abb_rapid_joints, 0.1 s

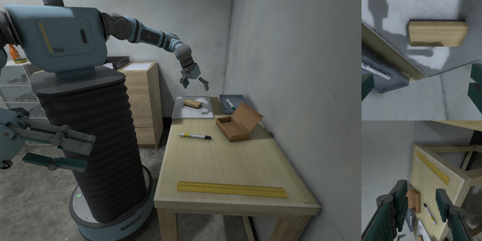R joints 39 15 83 66 -85 41, 555 -126 224, 44 77 -47, -23 -41 -88, 40. L joints -14 74 123 45 -108 130, 238 512 126, -12 52 -85, -98 -21 0, 120. Torso joints 269. Camera 861 -137 421, -67 56 -49, 66 75 -3
T_ROB_R: MoveAbsJ [38.7,15.1,83.3,65.9,-84.5,41.1], vmax, fine, tool0;
T_ROB_R: g_MoveTo 40.3;
T_ROB_L: MoveAbsJ [-14.0,74.0,122.7,45.4,-108.5,130.3], vmax, fine, tool0;
T_ROB_L: g_MoveTo 120.0;
Set_torso [269.0];

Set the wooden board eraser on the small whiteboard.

Stop;
